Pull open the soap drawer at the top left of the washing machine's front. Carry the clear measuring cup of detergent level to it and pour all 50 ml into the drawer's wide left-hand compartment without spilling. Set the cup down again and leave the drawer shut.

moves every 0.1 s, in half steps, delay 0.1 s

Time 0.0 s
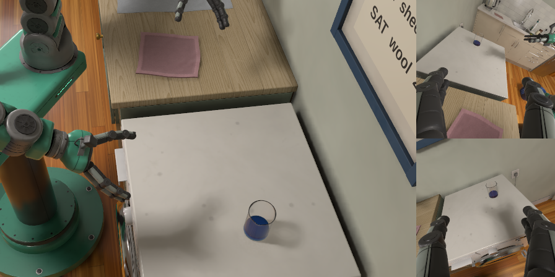C552 R477734406586551508497521402126t500425646i512574647m488574647e363666405 L518729529512548413411467470126t500575645i512426647m488426647e452675606

hold
L507504491502498499500
L519510476503494497500
L533520451506486493500
L550528428508478493500
L560532409509472490500
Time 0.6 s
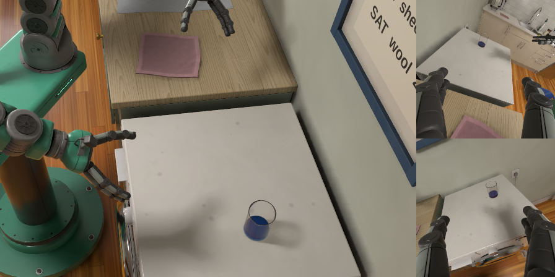C552 R477734406586551508497521402126t500425646i512574647m488574647e363666405 L526733519522551417413472460126t500575645i512426647m488426647e456675600

L559532395507468489500
L551526391505464490500
L539524392501464491500
L525522388496462495500
L509526379494460500500
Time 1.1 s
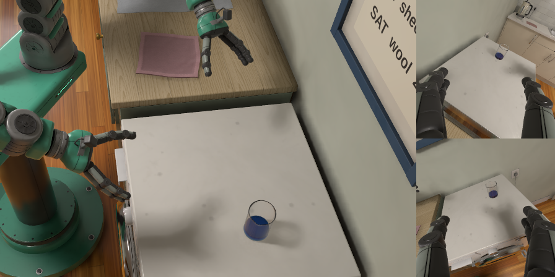C552 R477734406586551508497521402126t500425646i512574647m488574647e363666405 L538740490548551429427478435126t500575645i512426647m488426647e463675578

L488532383493458505500
L468540390493458509500
L450548399493460515500
L431556412495462521500
L417564426499464526500
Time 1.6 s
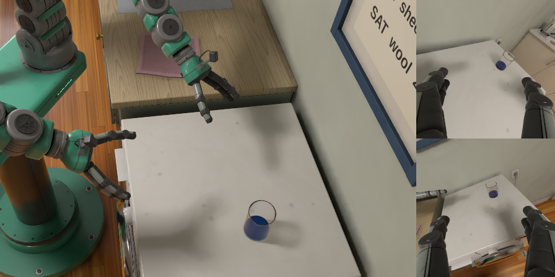C552 R477734406586551508497521402126t500425646i512574647m488574647e363665405 L531750464564553445455468417126t500575645i512426647m488426647e465676553

L410566442503466526500
L402566455506468528500
L398566467510472526500e481514420
L394566479512472526500e488524432
L392564491516474526500
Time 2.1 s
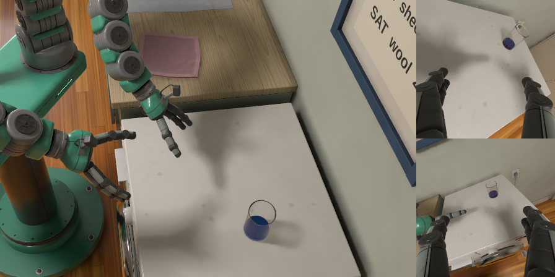C552 R477734406586551508497521402126t500425646i512574647m488574647e363666405 L502770452561573469492466406126t500575645i512426647m488426647e459678522

L389558501518474525500
L388554509519476523500
L389548516520476520500e473514433
L392542521521476518500e468508431
L403540521521480516500e467508433
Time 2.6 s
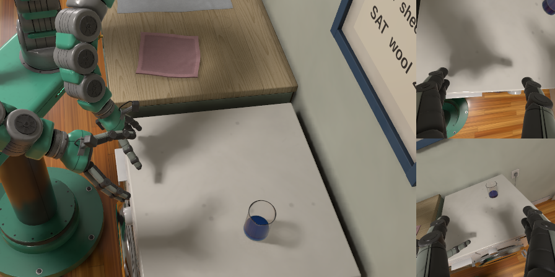C552 R477734406586551508497521402126t500425646i512574647m488574647e363666405 L471784456549587495519484403126t500575645i512426647m488426647e453684506

L417546522518482513500e469508435
L440556518514486510500e478520440
L469566509
L488564502
L498548501501500502500
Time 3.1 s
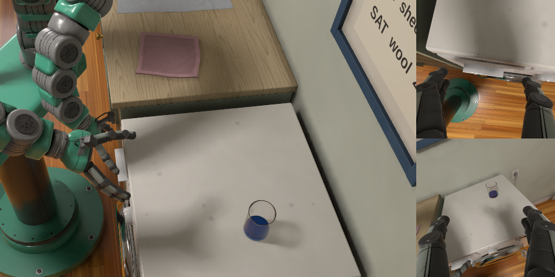C552 R477734406586551508497521402126t500425646i512574647m488574647e363666405 L458800461543590509529496404126t500575645i512426647m488426647e448690492

L502526499
hold
L500502500
hold
hold
L505516502
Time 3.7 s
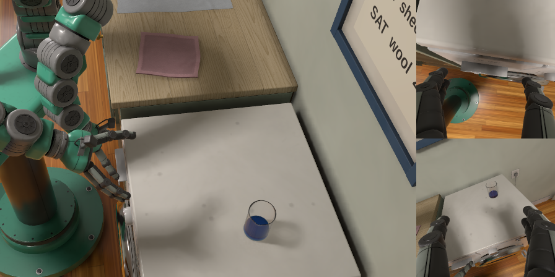C552 R477734406586551508497521402126t500425646i512574647m488574647e363666405 L458803460543590509529496404126t500575645i512426647m488426647e448692490

L510534505
L515546505
L517548505
L517544505
L510538503500500500500t500497500i500503500m500503500
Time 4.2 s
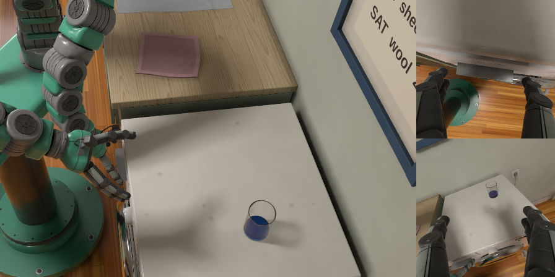C552 R477734406586551508497521402126t500425646i512574647m488574647e363666405 L461813462543590509529496404126t500575645i512426647m488426647e451699485

L507534502t500492500i500508500m500508500
L507528502t500488500i500512500m500512500
L505520502t500489500i500511500m500511500
L504510500t500494500i500511500m500511500
L503504501t500499502i500503501m500502501
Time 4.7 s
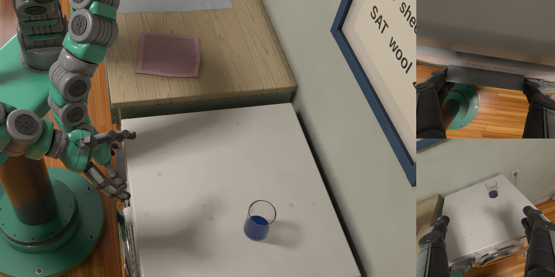C552 R477734406586551508497521402126t500425646i512574647m488574647e363666405 L463821462543590509529496404111t500565645i512437646m488438647e452703482

Lt500488504i500511503m500507502
Lt500474504i500519503m500514502
Lt500468503i500523503m500518502
L501504502t500468502i500527501m500517500
L501504504502500499500t500469501i500529502m500510500
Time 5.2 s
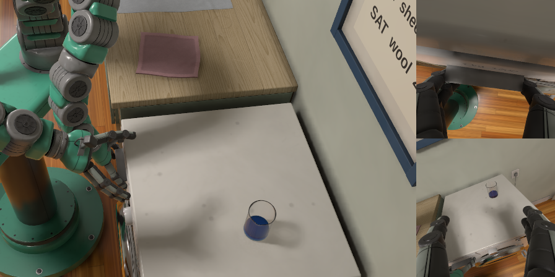C552 R477734406586551508497521402126t500425646i512574647m488574647e363666405 L463821462543590509529495405103t500563646i512437646m488450649e452703482

L500504504t500471501i500530501m500505499
L496504506i500531502m500503500
L492504507
L484504504
L473504502e481502484
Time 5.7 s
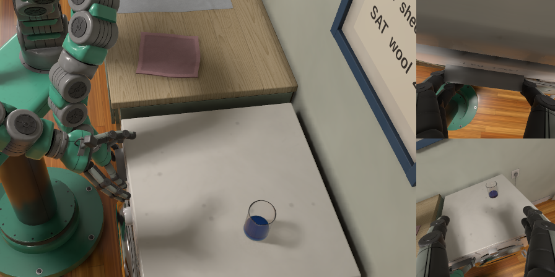C552 R477734406586551508497521402126t500425646i512574647m488574647e363666405 L463821461543590509530495405101t500564645i512438646m488453648e451704481

L461504499
L450504497
L438504493
L431504492
L426504489503500501500
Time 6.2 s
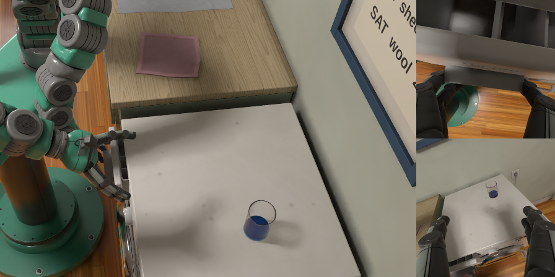C552 R477734406586551508497521402126t500425646i512574647m488574647e363666405 L450821459543590509530496405101t500564645i512438646m488453648e442705476

L426504489
L428504490
L433504491e449506472
L442504494
L451504495t500478503i500522503m500501500
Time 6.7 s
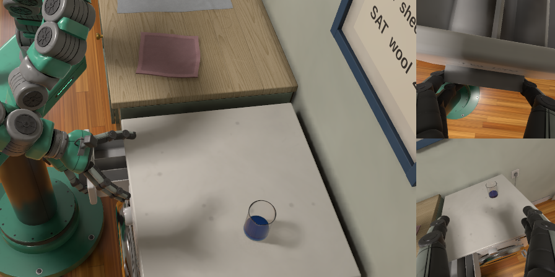C552 R477734406586551508497521402126t500425646i512574647m488574647e363666405 L432821455543590510530496405100t500563645i512438645m488453648e430706469

L468504499t500493502i500508502
L482504503t500501500i500500501m500499500
L491504503t500501500i500500501m500499500
Lt500500501i500499500m500497500
Lt500500501i500499500m500496500
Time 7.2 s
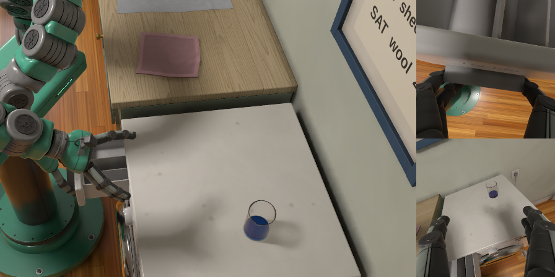C552 R477734406586551508497521402126t500425646i512574647m488574647e363666405 L427821454543590510530496405106t500568644i512435645m488453648e427707468

Lt500502501i500497501m500490500
Lt500504502i500495502m500476499
Lt500505501i500492501m500476498
Lt500503501m500483498
Lt500501500i500498500
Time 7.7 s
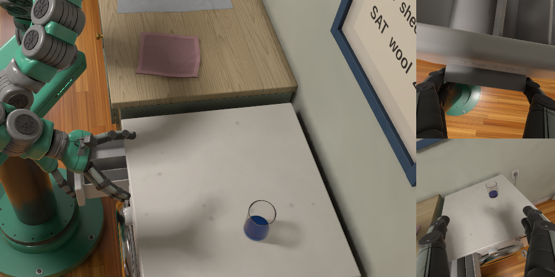C552 R477734406586551508497521402126t500425646i512574647m488574647e363666405 L427822454543590510530496405126t500575645i512427646m488429648e427707468

Lt500498501
Lt500497502
Lt500496502
L500496500
L498492501
L499474503
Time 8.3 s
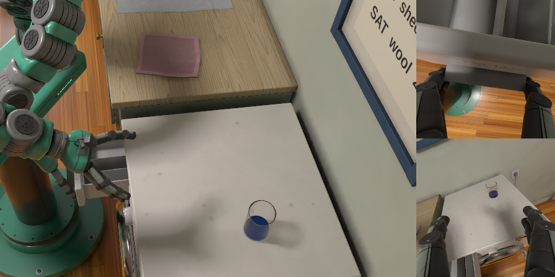C552 R477734406586551508497521402126t500425646i512574647m488574647e363666405 L427821454543590510530497405126t500574646i512426647m488426647e427707468

L501450502
L502422499t500501500
L502404499t500502499e496426540
L517404500501502497500t500503499e493420539
L540414500500504496500e512438545
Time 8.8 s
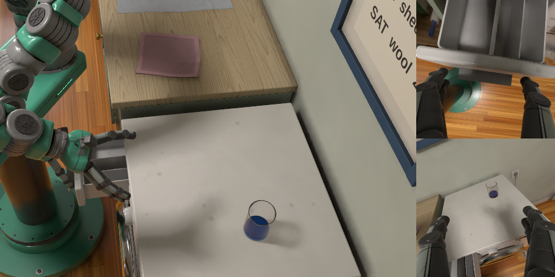C552 R477734406586551508497521402126t500425646i512574647m488574647e363666405 L426805455542590510530497405126t500573647i512426647m488426647e429696476

L572434503500508494500e536458551
L600454506502512493500e547470553
L617466510501512491500
L621468517501514491500
L617470523501514491500
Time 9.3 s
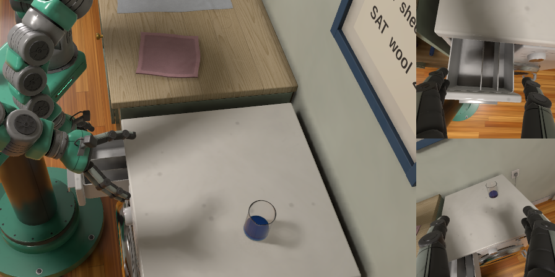C552 R477734406586551508497521402126t500425646i512574647m488574647e363666405 L451788456548587506520495402126t500575646i512426647m488426647e442683494

L610472527501514491500
R504502499 L609472534500514489500
R508504499t500501500i500499500m500499500 L611470540500516489500e526472565
R526516495497496497500t500506500i500494500m500494500 L612472548501516491500e523470568
R549530488496492495500t500512500i500488500m500488500 L612472554499516492500e520472571
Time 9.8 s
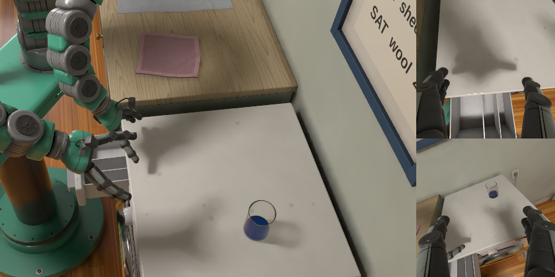C552 R479735406586550508497521402126t500426646i512573647m488573647e365668401 L482780465556583499505495400126t500575646i512426647m488426647e451676511

R571542484495490493500t500511500i500489500m500489500 L608472562500516489500
R583550482492488490500t500504501i500499500m500499500 L602474569500518489500
R590556479491488488500t500495500i500501500m500501500 L596478575500518489500
R590554479491488488500t500499499i500498499m500498499 L587480581500518489500
R587552483492488490500t500502499i500496500m500496500 L578480584501518491500
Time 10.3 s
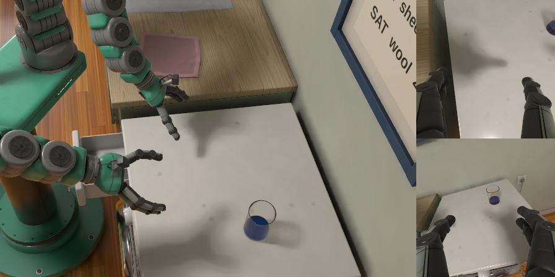C552 R500747401588544516510515402114t500433646i512565647m488565647e384689383 L511773482563577489488496401126t500575646i512426647m488426647e454670530

R583550482492490490500t500505499i500496499m500496499 L569482588499518492500
R579550483492490490500t500507501i500496501m500496501 L561484590498516490500
R577550482493490492500t500516502i500488502m500488502e578554492 L551486592500516489500
R577546482493490492500t500501500i500501500m500501500e584540501 L546488594501516491500
R575544483492492490500t500503500i500497500m500497500e585536505 L535492594501518491500
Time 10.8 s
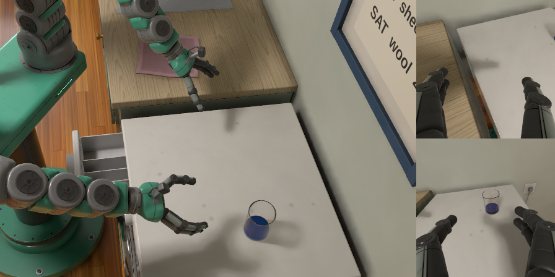C552 R521760396589539524523507403093t500445647i512555648m488555648e406704379 L528769507567571479472498404126t500575646i512426647m488426647e457671556

R574544486492492490500t500493499i500506499m500506499e586534509 L527492595501518491500
R563534485495492491500t500496499e576526510 L517492581499514492500
R548522491495494493500i500504499m500504499e557518509 L510496560500510494500
R528514494 L504498535501506497500
hold
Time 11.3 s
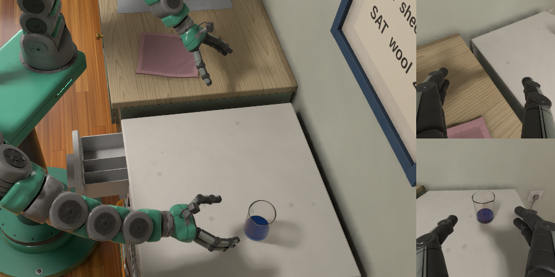C552 R537770392589535529530500405103t500439646i512560647m488560647e424710380 L534767527569566470460501408126t500575646i512426647m488426647e454676580

hold
L500500500
Rt500503500i500499500m500499500
R505504502t500508500i500495500m500495500
R511510507t500507500
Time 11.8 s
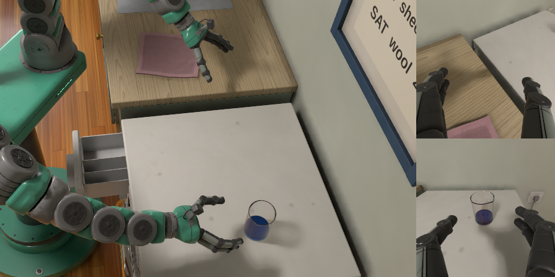C552 R538770392590534528530500405100t500442646i512559646m488559646e424710381 L534767528568567470459501409126t500575646i512426647m488426647e454676580

R522520513t500503500i500495500m500495500e529508510
R532528518i500494500m500494500e547510517
R540536521t500499500i500494500m500494500e553520523
R545534524t500501500 L500500500
R544528520t500503500
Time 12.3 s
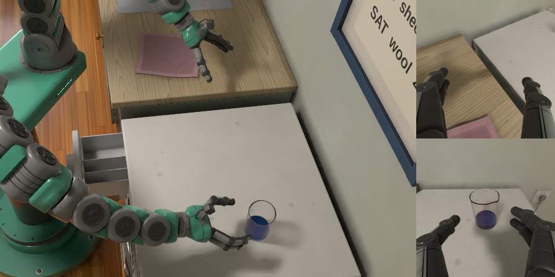C552 R548777397590534529530500405088t500445646i512551646m488551646e436714386 L534767528568567470460501409126t500575646i512426647m488426647e454676579

R541524519500500500500t500505500i500498500m500498500
R538518516t500510500i500493500m500493500
R536512512t500511500i500488500m500488500
R529510510t500509500i500487500m500487500
R523510511t500507500i500488500m500488500
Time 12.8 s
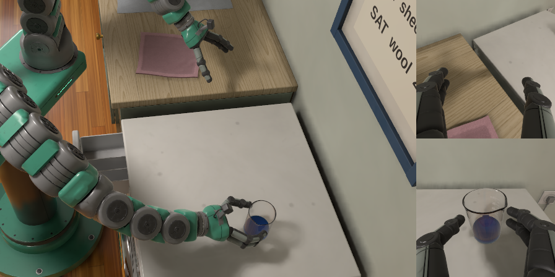C552 R558782401589534529531500405067t500457646i512541646m488540646e447719393 L534767528568567470460501409126t500575646i512426647m488426647e454676579

R517506505t500505500i500501500m500495500
R510504503t500499500i500497500
Rt500509499i500491499m500492499
Rt500517498i500483498m500485498
R502500499t500519497i500484497m500484497
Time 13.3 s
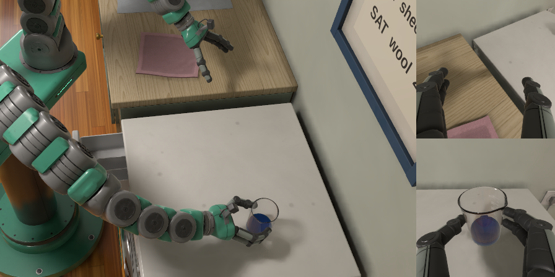C552 R560783402590534529530500405062t500457646i512537647m488536646e449720394 L534767528568567470460501409126t500575646i512426647m488426647e454676579

Rt500523496i500480497m500481497
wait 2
R500492500t500524496
R498482501
R491470505499498498500
R481464511500494500500
R460470525500488500500
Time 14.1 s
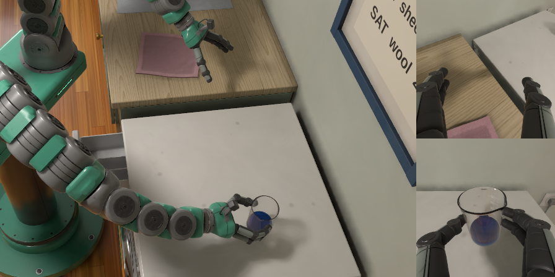C552 R559779403589534529531500405061t500457646i512536647m488535647e446716393 L534767528568567470459501409126t500575646i512426647m488426647e454676579

R439480537500482500500
R424488547500476500500
R412496552500472500500
R409504553503472501500
R406502552501472502500
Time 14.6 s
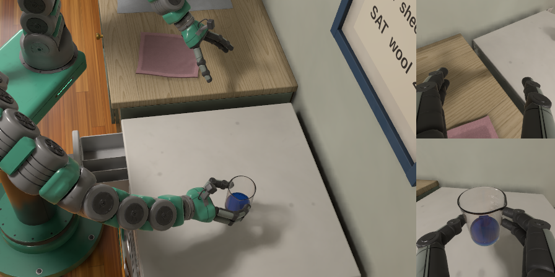C552 R543775413584534543546499411061t500457646i512536647m488535647e435711387 L534767528568567470459501409126t500575646i512426647m488426647e454676580

R406502552501472502500e461480476
R405504550501472502500e464480479
R403504549501472502500e465484481
R403502549501472502500e467484485
R402502547500472500500e470484488
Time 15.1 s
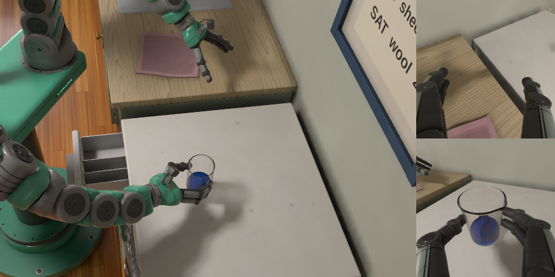C552 R517775428571534561565499424061t500457646i512536647m488535647e422707381 L534767528568567470459501409126t500575646i512426647m488426647e454676580

R403502544500472500500e473484491
R402502545503472501500e474484493
R402502545501472502500
R401504543501472502500
R402504541501474502500
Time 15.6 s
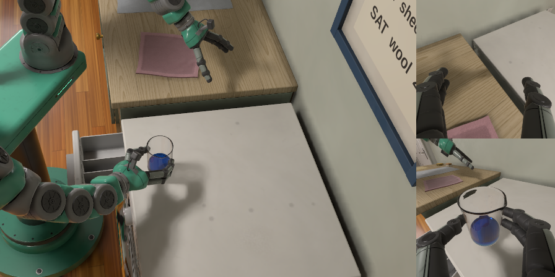C552 R488775443553534578583499444061t500457646i512536647m488535647e411702378 L534767528568567470459501409126t500575646i512426647m488426647e454676580

R401502539501474502500
R398500540501472502500
R399502538500472500500
R402502536502474499500e488486507
R407500532503476501500
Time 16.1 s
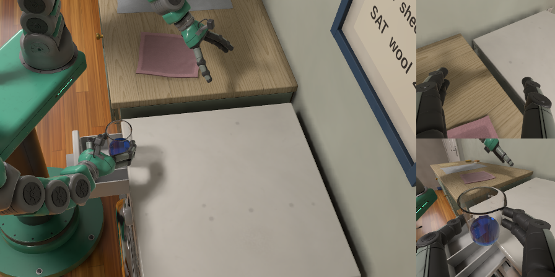C552 R461776454534534588593499464061t500457646i512536647m488535647e404699379 L534767528568567470459501409126t500575646i512426647m488426647e454676580

R421500527501478502500
R443502519501484502500
R464502511501490502500
R481500507500494500500
R494500502500496500500
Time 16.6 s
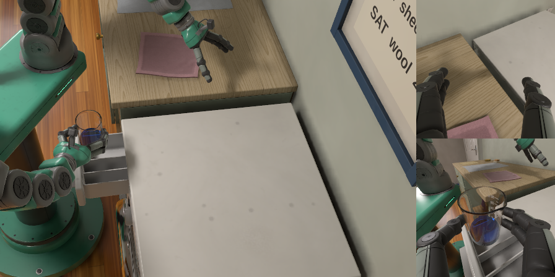C552 R444776460522534591597499477061t500457646i512536647m488535647e402697380 L534767528568567470459501409126t500575646i512426647m488426647e454676580

R500500500
hold
hold
R499502498495500504500
R498504494490500508500
